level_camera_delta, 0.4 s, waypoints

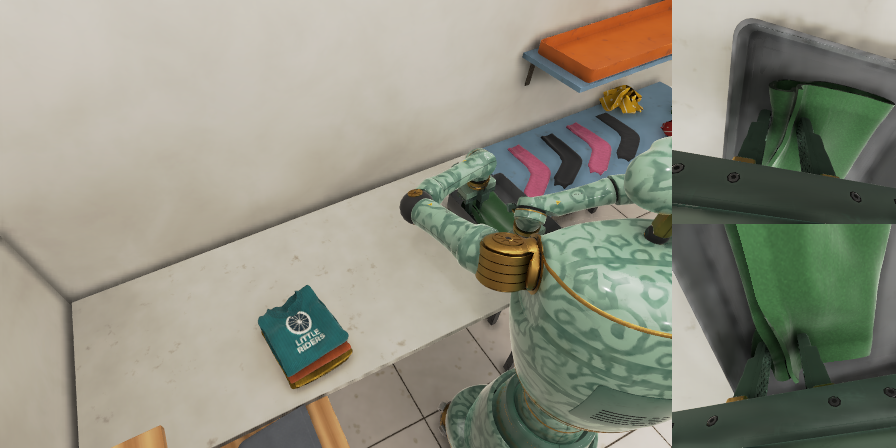R 482 1082 790, 8 100 4, 90 -9 43, 30. L 391 1077 989, 9 99 5, 90 -10 43, 30. Base. Camera 1914, -5 75 66, 100 6 0

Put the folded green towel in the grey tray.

R497435499497500507499 L498436498497500507503
